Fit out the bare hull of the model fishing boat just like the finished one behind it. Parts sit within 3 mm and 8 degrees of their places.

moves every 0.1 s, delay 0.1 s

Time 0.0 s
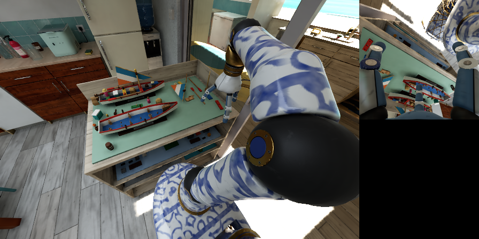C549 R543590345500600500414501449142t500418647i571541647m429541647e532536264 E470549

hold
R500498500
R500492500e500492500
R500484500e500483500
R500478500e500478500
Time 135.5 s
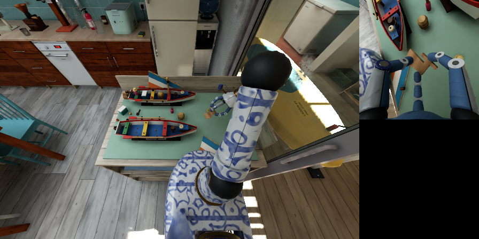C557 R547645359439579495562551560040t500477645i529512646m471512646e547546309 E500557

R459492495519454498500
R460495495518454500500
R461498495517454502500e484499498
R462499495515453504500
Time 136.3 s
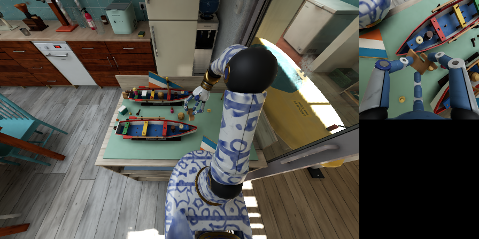C557 R514640354462587468441504581040t500477645i529512646m471512646e535542304 E500557

R463500495507453512500
R463501495506453514500
R462500495505454516500
R461500495503454518500
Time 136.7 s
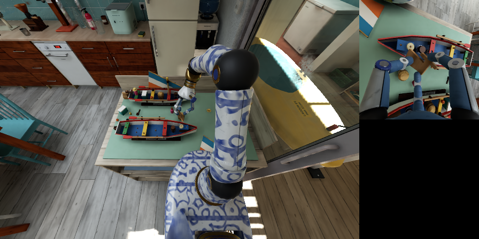C557 R498640351474585455404483523040t500477645i529512646m471512646e530546310 E500557

R460500495502455519500
R458501495500456520500
R456500494499456522500
R453501494497457524500
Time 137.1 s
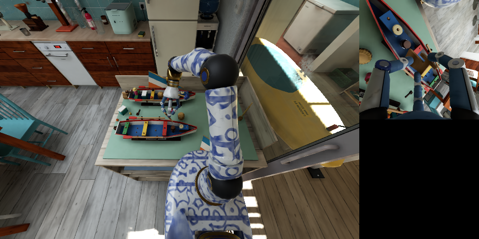C557 R481640348486581443419457460040t500477645i529512646m471512646e524554318 E500557

R451501494495459524500e472534522
R452501494495464523500e469536518
R455500493495470520500
R465500495496480515500
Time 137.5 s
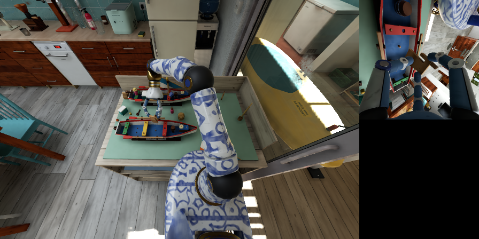C557 R461641345497574433474435429040t500477645i529512646m471512646e513568327 E500557

R476500497497488509500
R489500498499495505500
R497500499
hold
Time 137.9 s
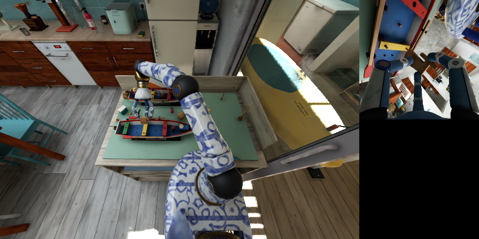C557 R450640344501571429500429429040t500477645i529512646m471512646e505578330 E500557

hold
R500500500
hold
hold
B500501500
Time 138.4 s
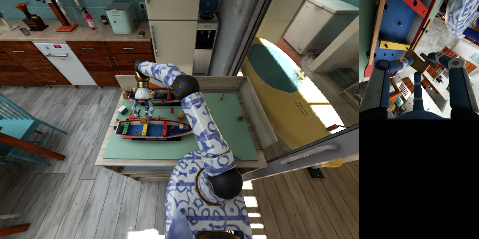C557 R450641344500571430500430429040t500477645i529512646m471512646e505578330 E500557

B500506500
B500514500
B500523500
B500530499
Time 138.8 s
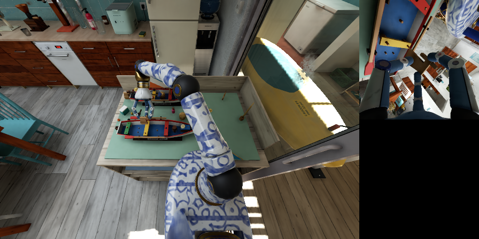C557 R450640344500571430500430429040t500477645i529512646m471512646e506578330 E500557

B500536499
B501541499
B501545500
B500547500
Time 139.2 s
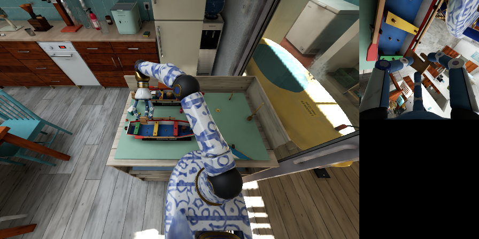C557 R450640344500571430500430429040t500477645i529512646m471512646e508578330 E500557

B500548499
B500548499
B500546500
B500543500
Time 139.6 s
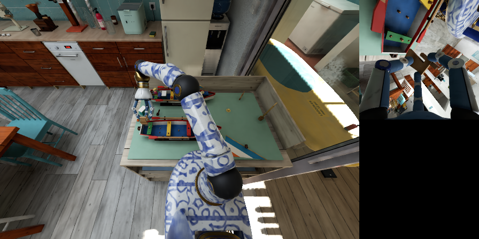C557 R450641344500571430500430429040t500477645i529512646m471512646e508578330 E500557

B501539499
B501533499
B500526500
B500519500
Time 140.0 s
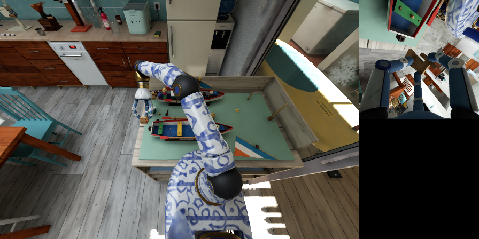C557 R450641344500571430499430429040t500477645i529512646m471512646e507577330 E500557

B500511500
hold
hold
hold
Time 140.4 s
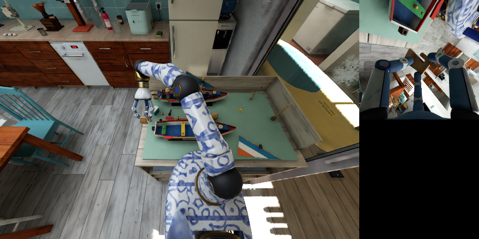C557 R450641344500571430500430429040t500477645i529512646m471512646e505578330 E500557

hold
hold
hold
hold
R501502499
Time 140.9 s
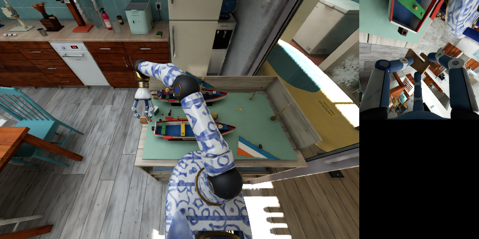C557 R450640344500571430500430429040t500477645i529512646m471512646e505578330 E500557

R501514499
R501527499
R501536500
R501537500500499500500
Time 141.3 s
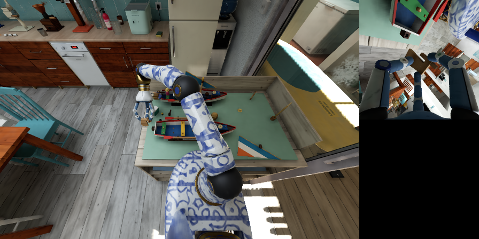C557 R451646343500571429500429429040t500477645i529512646m471512646e505579331 E500557

R501530499
R501520499
R501509500
R500502500
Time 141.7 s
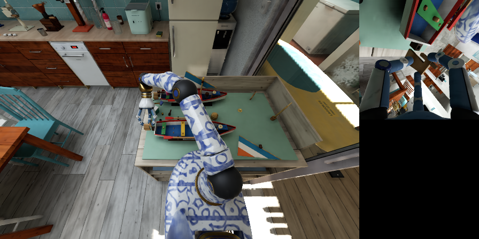C557 R451659343501571429500429429040t500477645i529512646m471512646e504585333 E500557

hold
hold
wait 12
R501500501
R502501502499501500500
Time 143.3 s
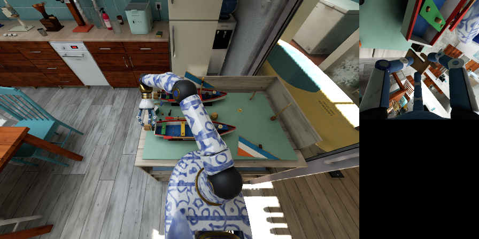C557 R451660343501571430500429429040t500477645i529512646m471512646e504585333 E500557

R503501502
R503501501499501500500
R504501501
R503501501499501500500
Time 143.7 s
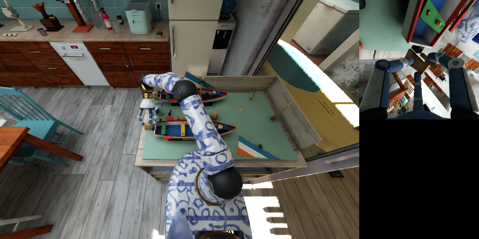C557 R452660344500570429499429430040t500477645i529512646m471512646e505586334 E500557

R502502501
R501503500
R500504500
R500505500
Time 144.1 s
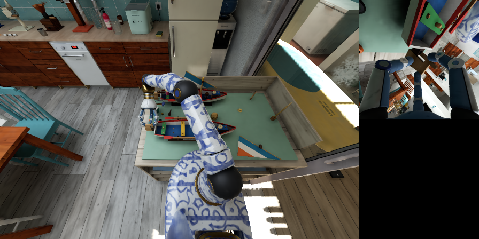C557 R453661344500569428499428431040t500477645i529512646m471512646e506587335 E500557

R500505500
R500505500
R500506500
R500506500
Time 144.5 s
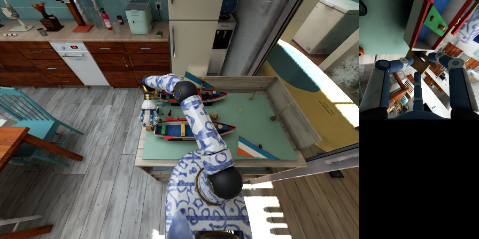C557 R453663344500569428499428431040t500477645i529512646m472512646e505588335 E500557

R500506500
R499505500
R499505500
R500505500t500502500i489498497m509499498
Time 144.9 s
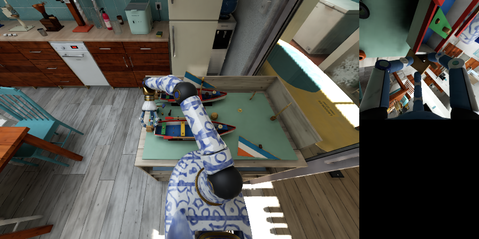C557 R453666344500569428499428431039t500477645i528512646m473512646e505589335 E500557

R500499499i489497497
hold
R499498499
hold
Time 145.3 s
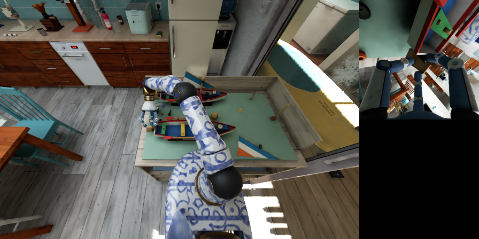C557 R453666344500569428499428431036t500479644i527512646m474512646e505590335 E500557

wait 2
Rt500498500i492499498m507499498
Rt500491501i499503499m501503499
Rt500484502i506507501m494507500
Rt500483502i508508501m491508501
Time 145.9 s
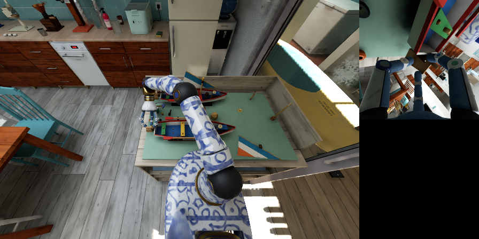C557 R453666344500569428499428431038t500477645i527512646m474512646e505589335 E500557

Ri509508501m491507501
Ri505504500
R500500500m498501500
hold
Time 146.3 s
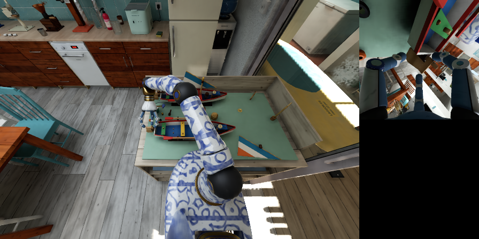C557 R453666344500569428499428431063t500460647i535520647m466520647e505589335 E500557

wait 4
R501500500
hold
hold
hold
R500490503t500506500i495497500m505497500
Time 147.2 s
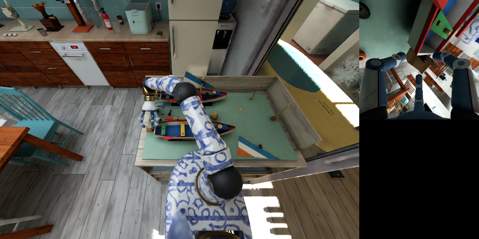C557 R453666344500569428499428431064t500460647i535520646m465520647e505589335 E500557

R501481506t500511500i491495500m510494500
R502474506t500512500i490494500m511494500
R503472506500502498500t500505500i491495500m505497500
R507478510501510490500t500505500i496498500m505497500
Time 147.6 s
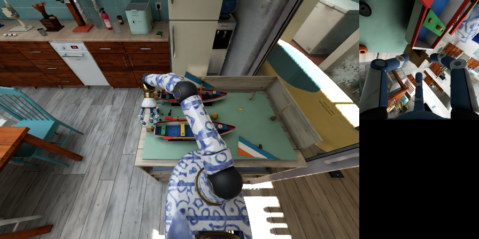C557 R453659346499570428499428430047t500469647i528516646m473515647e506587335 E500557

R511489514503519482500t500501500i499500500m502499500
R514497517505527475500t500505499i496498499m506497498
R515500517505533470500t500501500i498499500m501499500
R515501516505536468500t500503499i497498499m504498499
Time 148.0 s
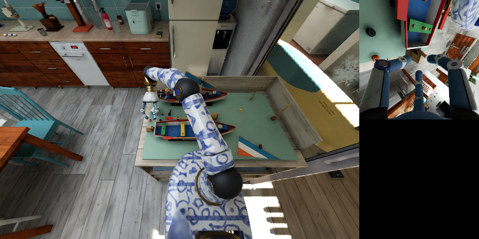C557 R457654352498573432465436432038t500473647i524514646m477513647e507583334 E500557

R514502516506538469500t500499501i500500501m499501501
R513502515506539470500t500499500
R513502514505539471500
R512503514505540472500
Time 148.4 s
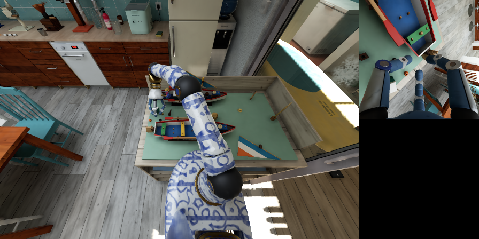C557 R463655359497579439412470464035t500474647i522513647m478513647e507579332 E500557

R512503514505541473500
R512503513505541474500
R511504513505542475500
R511505513505543476500e493493493
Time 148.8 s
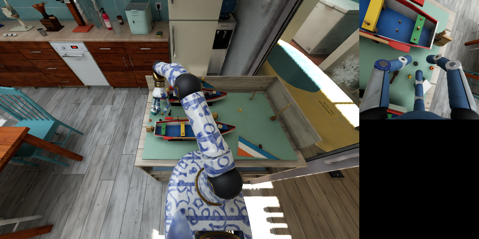C557 R468656365496585447403509522036t500474646i522513647m478513647e506576330 E500557

R512506513504543477500
R512507514504544478500
R512509514504544479500
R512511514504544481500
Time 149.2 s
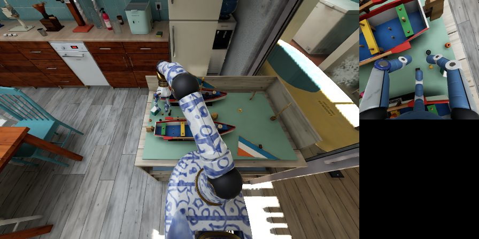C557 R473659371495590456443534575036t500474646i522513647m478513647e504574327 E500557

R512514514504542483500
R511517512503534487500
R509519510503525491500
R505520507502513496500
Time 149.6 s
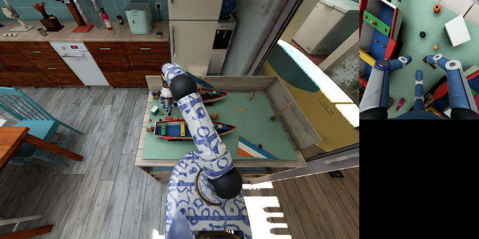C557 R478665377494593464504536593036t500474646i522513647m478513647e502575327 E500557

R503518504501504499500
R501511501
R500503500500500500500
hold
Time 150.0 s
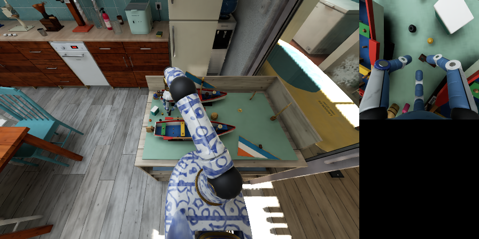C557 R480672379493594466516534592036t500474646i522513647m478513647e502578329 E500557

R500500500
hold
hold
R500505497t500502500i497498500m502499500
R500511495i496497499m503498499
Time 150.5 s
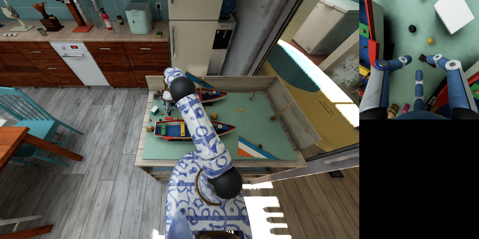C557 R480672379493594466516534592036t500474646i522513647m478513647e502579329 E500557

R500515494t500505498i492495497m508495497
R500517494500501500500t500501500i499499499m501499499
R500516495t500503499i496498498m504498498
R500513497t500499501i503502501m497502501
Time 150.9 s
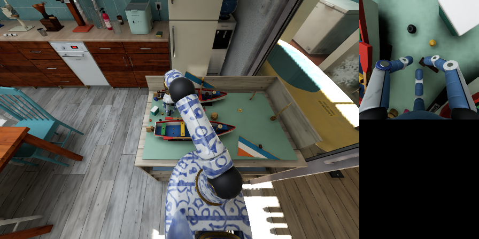C557 R480678377493594466517535592025t500477645i517510645m483510645e501580329 E500557

R500507499t500501500i499500500m501500500
R500502500t500503499i496497499m505497499
Rt500500501i502501501m498501501
Rt500499501
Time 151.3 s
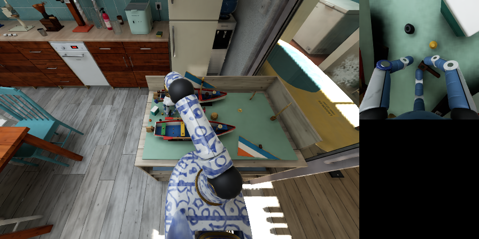C557 R479682376493594466517535592025t500478646i517510645m483510645e501581330 E500557

hold
hold
R500500500
R500501500
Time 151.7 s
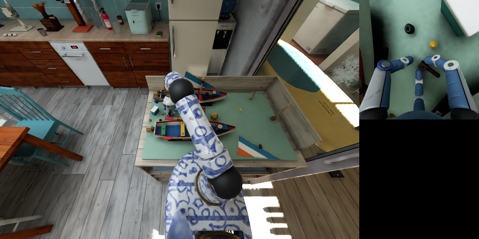C557 R479682376493594466517535592029t500477647i519511646m480511646e501581330 E500557

hold
hold
R500502500t500506500i496498500m504498500
Rt500511500i491495500m509495500
Ri491495500
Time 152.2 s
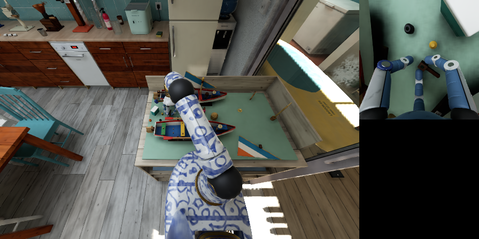C557 R479682377493594466517534592028t500478647i519511646m480511646e501581330 E500557

R500502499t500505500i495498500m504499500
Rt500501499i498500499
Rt500503498i494498497m505498497
Rt500506497i490496495m510496495
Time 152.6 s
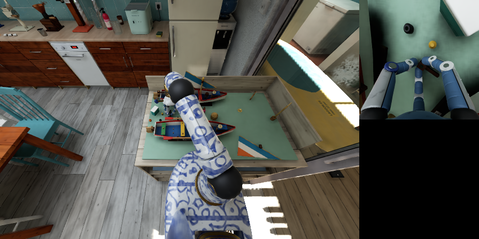C557 R479682377493594467517534592014t500487647i514507647m485507647e501581330 E500557

Rt500507496i489495494m511495494
hold
Rt500504498
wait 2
R500491500
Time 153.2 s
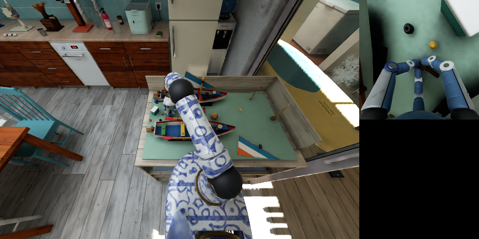C557 R479683376493594466517534592010t500491644i513505646m486506645e501581330 E500557

R500480499i489497495e497490493
R498467496501500500500e498480488
R496459493501502499500
R494457488502511498500
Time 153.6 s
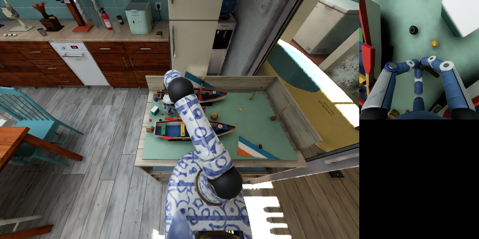C557 R479677376493594466517534592010t500491644i513506646m486506645e500576327 E500557

R491461484503520497500
R487467478503528497500
R484473474503533498500m511497495
R481480468503537499500
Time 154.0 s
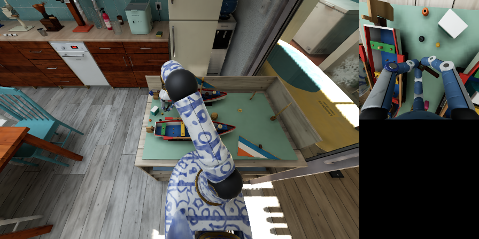C557 R475659369488596474542529586010t500491644i513506646m486506645e501561315 E500557

R478486463502541499500
R475491459501545501500
R474495457500545503500e504474453
R476497458499540504500
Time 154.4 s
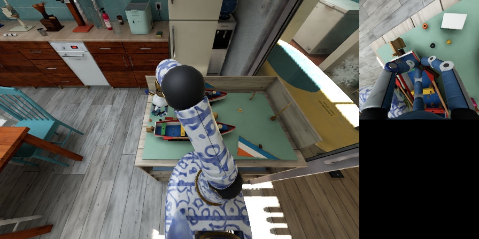C557 R466652355477597488584526547010t500491644i513506646m486506645e502547297 E500557

R478500463498532504500t500503498
R484505474499520503500
R490509485499510501500
R496507494m511498495
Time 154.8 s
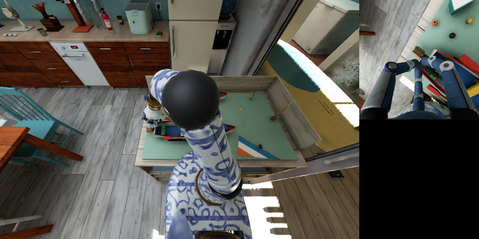C557 R456652340469595501595531504010t500491644i513506646m486506645e504541283 E500557

hold
hold
hold
hold
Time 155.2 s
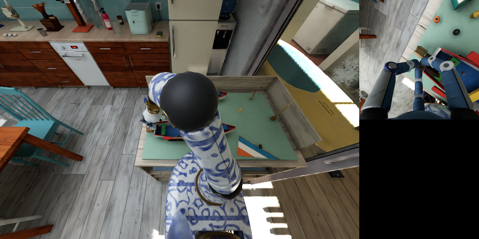C557 R455654338469595501595531501010t500491644i513506646m486506645e503541282 E500557

R500500501500500499500i489498495
R500501501500501497500
R500502501499502496500t500503499
R499503500
R500504500
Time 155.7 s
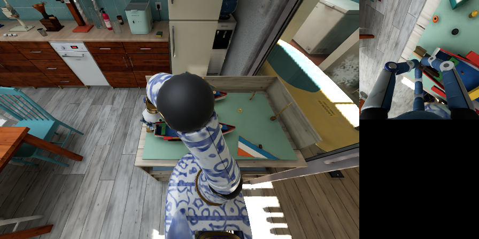C557 R456654339472596501596528499010t500491644i513506646m486506645e501542282 E500557

R500504500
R500505500
R500505501
R500504502
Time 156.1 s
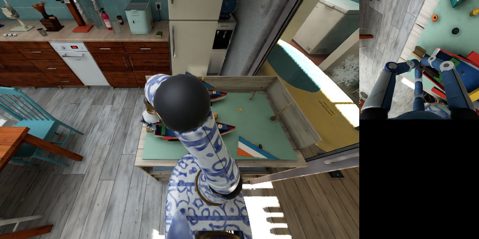C557 R455656339473596500596527499010t500491644i513506646m486506645e500542283 E500557

R500504502
R501504502
R501504501
R500504501
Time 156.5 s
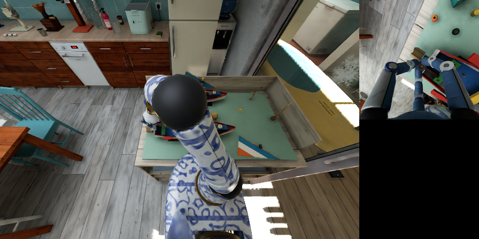C557 R455658339473596500596527499010t500491644i513506646m486506645e499543284 E500557

R500504500
R500503500i488498495
hold
hold
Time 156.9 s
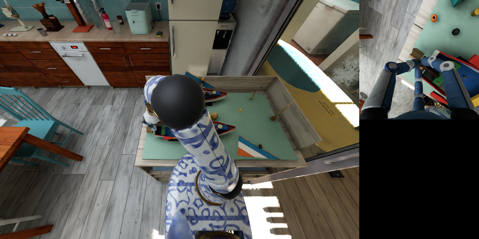C557 R456660340473596501596527499010t500491644i513506646m486506645e499544285 E500557

hold
Rt500501499i494499498m506499498
Rt500499500i500499500m501500500
Ri501500500m499500500
Rt500498500i501501500m499501500
Rt500498500i501502500m498502500
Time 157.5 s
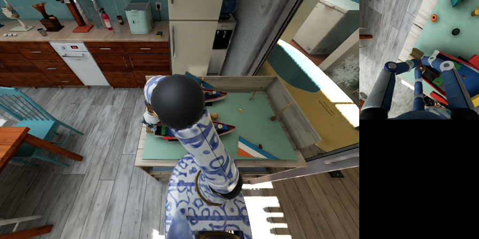C557 R456660340473596501596527499012t500490645i514506646m485506646e498544285 E500557

Rt500497500i502502500m498502500
R500500500t500492501i505504500m495504500
Rt500491501
Rt500492502m498503501
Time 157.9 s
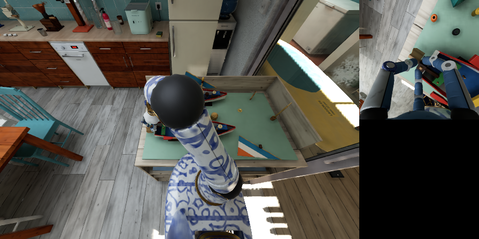C557 R456660340473596500596527499018t500486645i516508646m482508646e498544285 E500557

Ri501502501m500501501
Rt500498501
hold
Rt500499500
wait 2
R501491500t500495500i504503500m496503500
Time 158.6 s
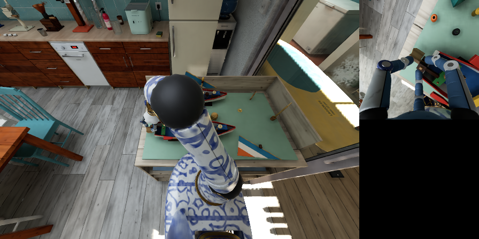C557 R455660340473596500596527499029t500478647i519511647m480511647e498544285 E500557

R503481500t500489500i509505500m491506500
R507476500t500484500i514508500m486508500
R512478503t500488500
R526487508500500499500
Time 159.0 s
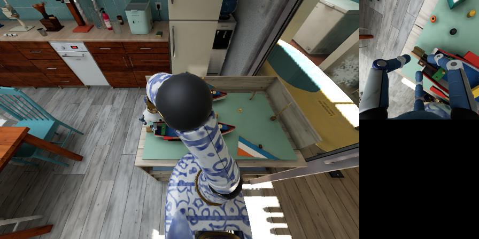C557 R457654340472596501596528499047t500468647i527516647m473516647e502541283 E500557

R541496513500501498500
R554502516499502496500
R561505519499502495500
R564506519499502495500e507501512
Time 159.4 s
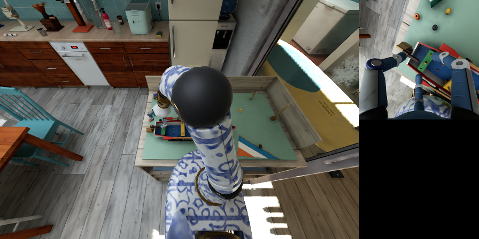C557 R473651345475597501597525498062t500461647i534520647m466519647e509539284 E500557

R564506520500503494500
R564506520500504493500
R564506520499504493500
R564506520499503493500
